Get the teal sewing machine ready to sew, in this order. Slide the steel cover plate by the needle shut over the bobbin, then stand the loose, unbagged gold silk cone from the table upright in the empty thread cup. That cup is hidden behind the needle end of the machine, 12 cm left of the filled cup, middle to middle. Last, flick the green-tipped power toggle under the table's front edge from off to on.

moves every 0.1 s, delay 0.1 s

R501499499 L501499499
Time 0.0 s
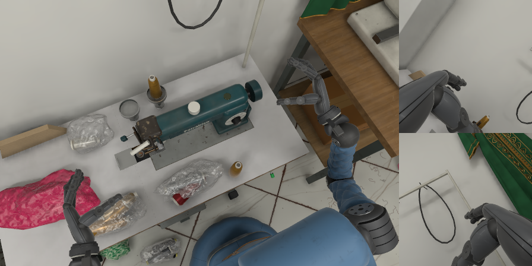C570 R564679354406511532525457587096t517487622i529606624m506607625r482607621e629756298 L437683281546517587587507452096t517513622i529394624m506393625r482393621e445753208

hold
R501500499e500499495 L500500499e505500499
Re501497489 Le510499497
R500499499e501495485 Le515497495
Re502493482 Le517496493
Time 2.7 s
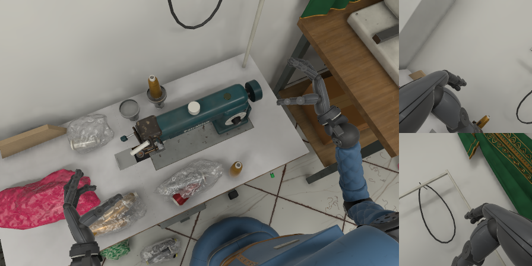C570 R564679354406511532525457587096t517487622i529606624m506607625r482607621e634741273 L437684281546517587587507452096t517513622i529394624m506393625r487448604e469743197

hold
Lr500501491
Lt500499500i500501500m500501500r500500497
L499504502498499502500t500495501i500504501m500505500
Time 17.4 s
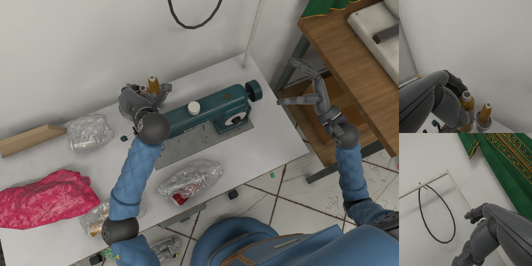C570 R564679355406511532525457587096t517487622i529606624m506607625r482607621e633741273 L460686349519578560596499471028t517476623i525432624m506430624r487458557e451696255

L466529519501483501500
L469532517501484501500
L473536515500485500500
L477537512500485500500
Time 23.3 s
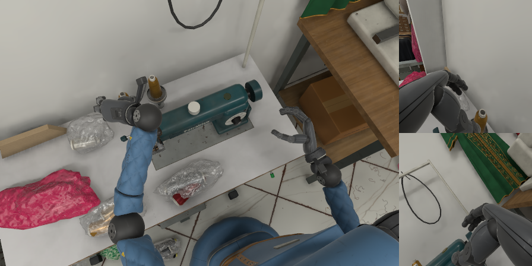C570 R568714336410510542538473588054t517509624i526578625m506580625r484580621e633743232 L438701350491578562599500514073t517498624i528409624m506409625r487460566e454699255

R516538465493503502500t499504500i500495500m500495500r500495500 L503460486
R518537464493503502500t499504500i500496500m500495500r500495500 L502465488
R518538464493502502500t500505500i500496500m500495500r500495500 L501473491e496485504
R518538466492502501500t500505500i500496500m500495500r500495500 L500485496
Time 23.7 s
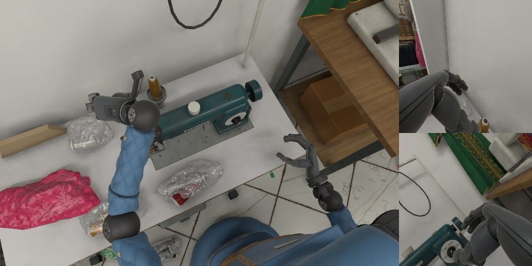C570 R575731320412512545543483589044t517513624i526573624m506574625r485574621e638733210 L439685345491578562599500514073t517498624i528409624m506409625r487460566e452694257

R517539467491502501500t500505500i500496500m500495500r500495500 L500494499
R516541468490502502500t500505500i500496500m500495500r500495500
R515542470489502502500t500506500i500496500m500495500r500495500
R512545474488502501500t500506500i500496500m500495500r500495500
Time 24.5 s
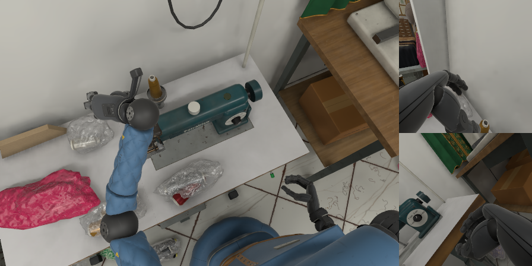C570 R585771298414523545548515586020t517526624i525563625m506562625r486562621e646719197 L439683345491578562599500514073t517498624i528409624m506409625r487460566e451691257

R492547504487502500500t500506500i500495500m500495500r500495500
R491539508488502501500t500506500i500495500m500495500r500495500
R493528509491503501500t500506500i500495500m500495500r500495500
R496514505495502500500t500506500i500495500m500495500r500495500
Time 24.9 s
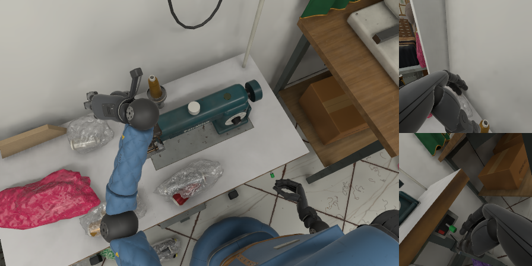C570 R582791300415529543551531580007t517533624i524558625m506556625r487556621e639727202 L439683345491578562599500514073t517498624i528409624m506409625r487460566e451691257

R499504501t500506500i500495500m500496500
Rt500506500i500496500
Rt500505498i500497499m500498499
Rt502515495i499491497m500495498
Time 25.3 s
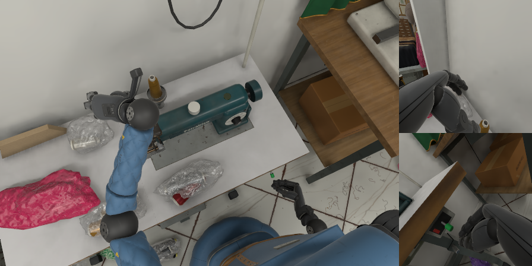C570 R581793301415531543552533579000t517539624i524553625m506552625r487552621e636730203 L439683345491578562599500514073t517498624i528409624m506409625r487460566e451691257

Rt503525489i499486494m500493496
Rt502519492i499488495m500495497
R501499500t502510496i499493497m500498498
Rt501500499i500498499m500500501
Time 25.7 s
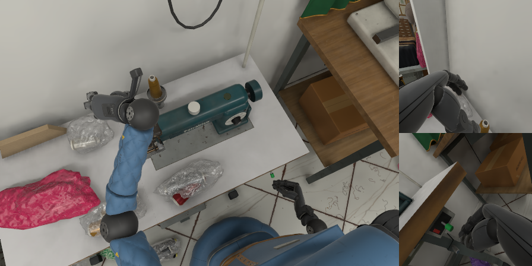C570 R581793301415531543552533579000t516544623i524552625m506550624r487552621e636730203 L439683345491578562599500514073t517498624i528409624m506409625r487460566e451691257

Ri500499499
Rt500501499
R500499499m500500499
R497501504i500498500m500500499
R492504514499500500500
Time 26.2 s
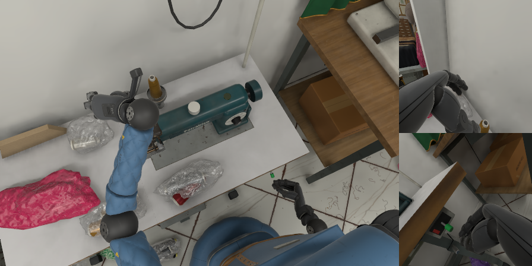C570 R581793301415531543552533579000t516541623i524552624m506550625r487552621e636730203 L439683345491578562599500514073t517498624i528409624m506409625r487460566e451691257

R491502519
R492495515
R496488509m500499500
R499482503
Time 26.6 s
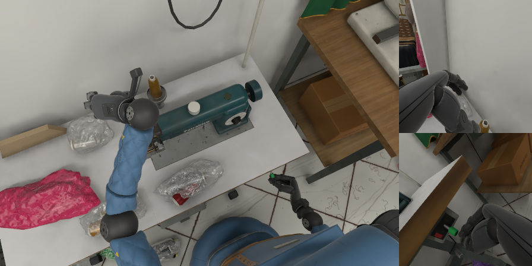C570 R578794308415531543552534579000t516541623i524552625m506551624r487552621e632733206 L439683345491578562599500514073t517498624i528409624m506409625r487460566e451691257

R500481499
R500480500t502508498i500495498m500498499
R500484501t504520492i499488495m500493497r500496500e499498496
R500492500t505531484i499482491m500491495r500500499e501499499
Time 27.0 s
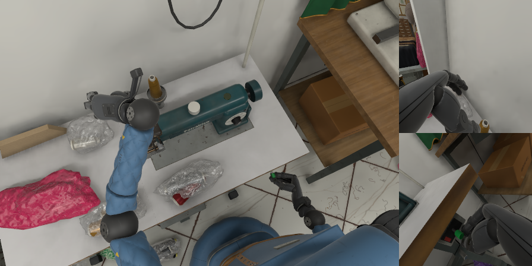C570 R578787308415532543552534578000t516541622i524552625m506550624r487552621e630732203 L439683345491578562599500514073t517498624i528409624m506409625r487460566e451691257

R500496500t506531484i498480490m500489495r500496500e501500501
Rt506529485r500498500e500500501
hold
R504497492t505521490i499486494m500495497r500504501
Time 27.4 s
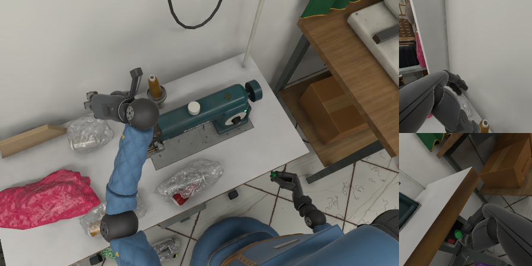C570 R578786309415532543552534578000t516547621i524552625m506550625r487548621e630731203 L439683345491578562599500514073t517498624i528409624m506409625r487460566e451691257

R510498479t501490503i501512503m500519503r498524505
R515495468t498456504i504543502m500544503r496546503
R517489464t499448502i505548499m500548501r496547500
R515480467t501451497i504537496m500540496
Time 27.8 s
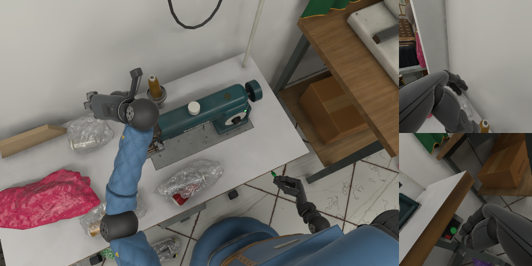C570 R581784301415531543552533579014t516536625i525566628m506568628r485570626e634726198 L439683345491578562599500514073t517498624i528409624m506409625r487460566e451691257

R513472471t502473495i502520495m500520496r499514497
R511470477i501511497r499509497
R508472483
R505480490
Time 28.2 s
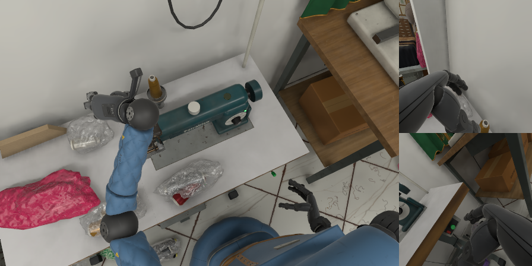C570 R587774288415532543552533578096t516489622i529603624m506607625r482602623e640712188 L439683345491578562599500514073t517498624i528409624m506409625r487460566e451691257

R502490496
hold
hold
hold
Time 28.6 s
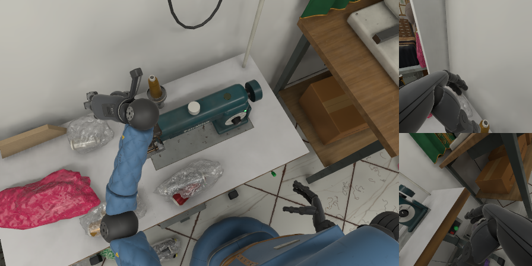C570 R588769286415532543552533579096t516487622i529606624m506607625r482607621e642708185 L439683345491578562599500514073t517498624i528409624m506409625r487460566e451691257

hold
hold
hold
hold
